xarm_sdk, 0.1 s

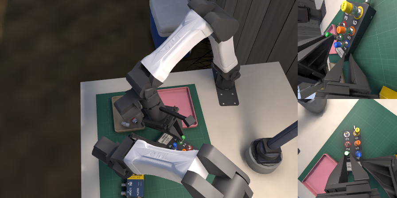R 251 -55 888, -39 26 -88, 57 82 -1, 13. L 305 -34 854, -39 -67 -63, 32 55 -77, 15. Camera 364 369 1719, -2 -56 -83, -100 4 0
right.set_servo_cartesian([251.0, -54.7, 887.8, -179.4, -27.9, 144.8])
right.set_gripper_position(142)
left.set_servo_cartesian([305.4, -34.2, 853.7, -129.3, -0.1, 150.0])
left.set_gripper_position(168)

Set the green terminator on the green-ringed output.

right.set_servo_cartesian([253.1, -56.2, 886.9, -179.4, -34.8, 144.5])
right.set_gripper_position(29)
left.set_servo_cartesian([305.6, -34.2, 853.9, -129.3, 0.0, 150.0])
left.set_gripper_position(166)
